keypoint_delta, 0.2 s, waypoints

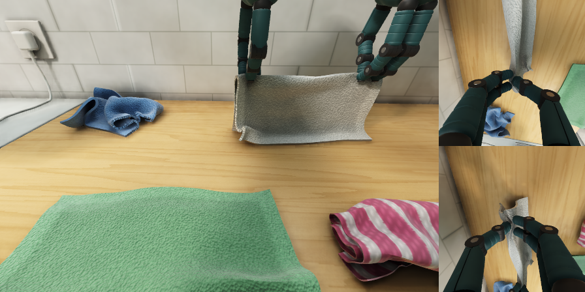R 251 63 333, 0 99 10, -3 10 -99, 2, tips 0 -10 146, 12 9 147, -12 9 147. L 51 63 325, -1 99 11, 0 11 -99, 0, tips 0 9 145, 12 -6 147, -12 -6 145. Base. Head 0 33. Camera 1063, 0 54 84, 100 0 0

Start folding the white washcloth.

R514489499500500502500500511t500515493i500488495m500487494 L515489501495500504496500504t500488495i500512495m500507497 B500500500
